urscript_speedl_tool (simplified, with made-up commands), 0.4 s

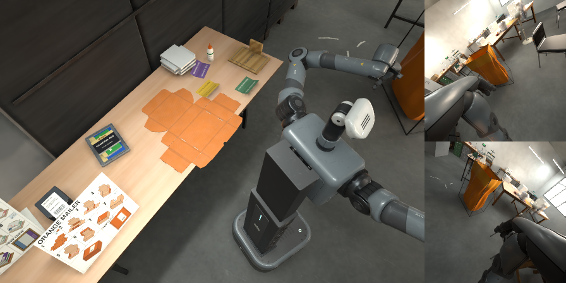R 939 1038 514, 0 100 0, 85 0 53, 96, tips 17 -13 122, 29 106 123, 6 107 125, -18 107 121. L 729 986 886, 0 100 -1, -84 0 -54, 96, tips 17 13 122, 29 -106 123, 6 -107 125, -18 -107 121. Base. Camera 2237, -3 86 51, 100 4 0

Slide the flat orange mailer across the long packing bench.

right: speedl(in_tool([0.000, 0.000, 0.000, 0.00, 0.00, 0.00]), a=5)
right: rq_move(0)
right: set_thumb([0.000, 0.000, 0.000])
right: set_index([0.000, 0.000, 0.000])
right: set_middle([0.000, 0.000, 0.000])
right: set_ring([0.000, 0.000, 0.000])
left: speedl(in_tool([0.000, 0.000, 0.000, 0.00, 0.00, 0.00]), a=5)
left: rq_move(0)
left: set_thumb([0.000, 0.000, 0.000])
left: set_index([0.000, 0.000, 0.000])
left: set_middle([0.000, 0.000, 0.000])
left: set_ring([0.000, 0.000, 0.000])
set_base([0.003, 0.000, 0.041])
